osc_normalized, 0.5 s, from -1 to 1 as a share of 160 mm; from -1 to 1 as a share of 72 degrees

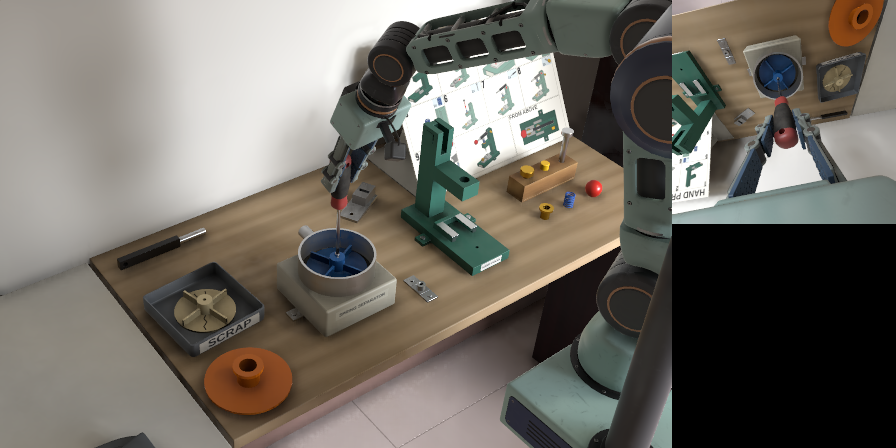R 504 143 1047, 37 1 -93, -5 100 -1, 32. Base. Camera -466 935 1949, 61 -49 -63, -61 -79 3

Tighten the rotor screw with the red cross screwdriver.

[0.016, 0.023, 0.000, 0.003, -0.003, -0.753, 1.00, 0.000, 0.000, 0.000]
